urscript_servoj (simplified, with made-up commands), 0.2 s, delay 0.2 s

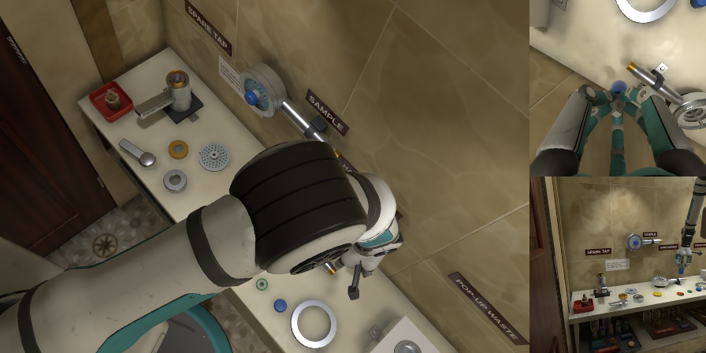R joints 43 53 101 8 19 -97, 475 -372 110, 13 -6 -99, 69 72 5, 18, tips 0 -17 145, 16 -5 146, 10 13 145, -10 13 145, -16 -5 146. Torso joints 855. Camera 140 -204 1073, 39 8 -92, 41 -91 10
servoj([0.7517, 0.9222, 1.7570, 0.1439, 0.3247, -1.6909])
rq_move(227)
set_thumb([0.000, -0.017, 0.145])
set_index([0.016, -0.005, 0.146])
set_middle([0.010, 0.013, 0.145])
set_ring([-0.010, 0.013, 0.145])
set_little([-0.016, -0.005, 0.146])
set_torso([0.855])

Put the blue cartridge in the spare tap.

servoj([0.6637, 0.6956, 2.0497, 0.0198, 0.2566, -1.2992])
rq_move(250)
set_thumb([0.000, -0.004, 0.138])
set_index([-0.003, 0.001, 0.133])
set_middle([-0.002, -0.003, 0.133])
set_ring([0.002, -0.002, 0.133])
set_little([0.003, 0.001, 0.133])
